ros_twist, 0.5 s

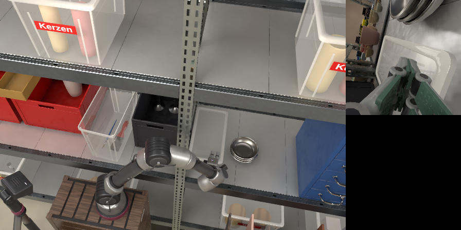R 602 -590 56, 92 -10 -38, -38 1 -92, 0. Camera -394 -506 1626, 61 10 -78, 19 -98 2

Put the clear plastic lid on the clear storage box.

twist: {linear: {x: 0.006, y: 0.002, z: -0.004}, angular: {x: 0.02, y: -0.01, z: -0.02}}
gripper: {position: 0.000}
